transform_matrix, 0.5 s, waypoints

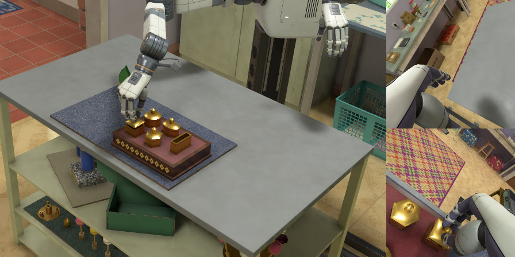R 577 -667 119, 1 1 -100, 68 -74 0, 5, tips 15 37 124, 24 58 126, 6 56 125, -10 42 56, -22 42 51. L 450 -29 290, 0 0 -100, -100 0 0, 96, tips 15 12 123, 21 -106 124, 4 -106 125, -13 -107 122, -28 -104 102. Base. Camera 2106 -820 1087, -82 18 -55, 17 98 7
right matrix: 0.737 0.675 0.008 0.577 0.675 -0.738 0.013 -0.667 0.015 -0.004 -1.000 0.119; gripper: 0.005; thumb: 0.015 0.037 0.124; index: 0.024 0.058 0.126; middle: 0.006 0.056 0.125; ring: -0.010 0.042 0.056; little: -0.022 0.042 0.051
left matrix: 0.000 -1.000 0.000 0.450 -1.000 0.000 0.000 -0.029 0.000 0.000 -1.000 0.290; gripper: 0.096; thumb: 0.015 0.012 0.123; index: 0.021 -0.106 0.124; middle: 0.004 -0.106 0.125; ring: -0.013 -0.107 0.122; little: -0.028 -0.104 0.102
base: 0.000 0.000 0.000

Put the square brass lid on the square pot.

right matrix: 0.733 0.680 0.012 0.577 0.680 -0.733 0.018 -0.666 0.021 -0.005 -1.000 0.107; gripper: 0.000; thumb: 0.016 0.052 0.118; index: 0.022 0.049 0.122; middle: 0.006 0.049 0.122; ring: -0.011 0.042 0.056; little: -0.021 0.041 0.052
